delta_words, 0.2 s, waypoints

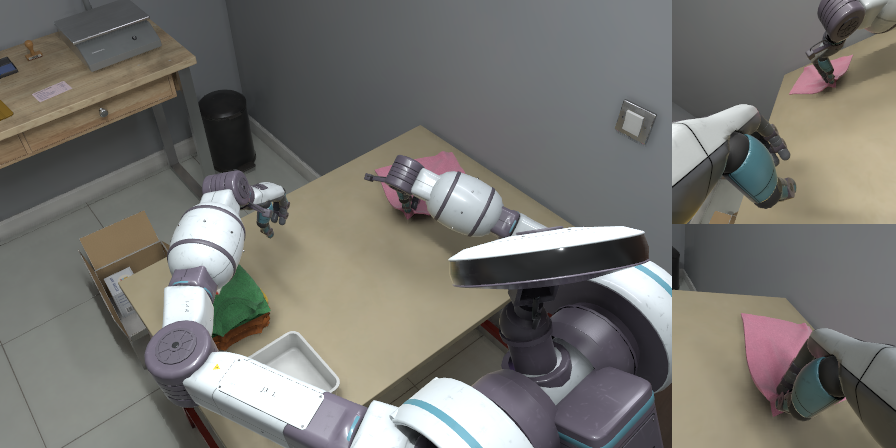R 147 1259 1346, 1 100 4, 38 -4 92, 0, tips 19 46 153, 25 65 155, 5 62 154. L -218 1125 1143, 2 100 4, -43 5 -90, 29, tips 21 -34 153, 30 -83 154, 6 -83 154. Base. Camera 1307, -4 70 71, 100 5 0

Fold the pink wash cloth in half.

R left 37 down 2 near 41 ccw 4t505529488i504478491m501492495 L right 0 cw 1 close 1t500500500i500499500m500499499 B500500500
